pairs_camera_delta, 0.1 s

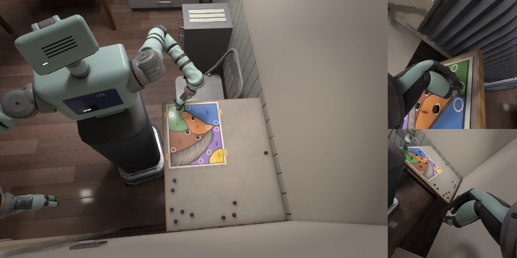R -471 238 721, -4 36 93, 100 -2 5, 15, tips 13 25 105, 18 53 105, 3 54 105. L -72 -127 1240, -5 38 92, 70 -65 31, 13, tips 13 -26 104, 20 -52 105, 5 -51 105. Base. Camera 1137, 4 -36 -93

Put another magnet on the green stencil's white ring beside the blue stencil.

R: position x=+0 y=+0 z=+0 grip=-1 thumb thumb_x=+0 thumb_y=+1 thumb_z=+0 middle middle_x=+0 middle_y=+0 middle_z=+0 | L: position x=+0 y=+2 z=+5 grip=-13 thumb thumb_x=+0 thumb_y=-3 thumb_z=-1 index index_x=+0 index_y=+3 index_z=-1 middle middle_x=+0 middle_y=+2 middle_z=-1 | base forward=+0 left=+0 turn_left=+0.0
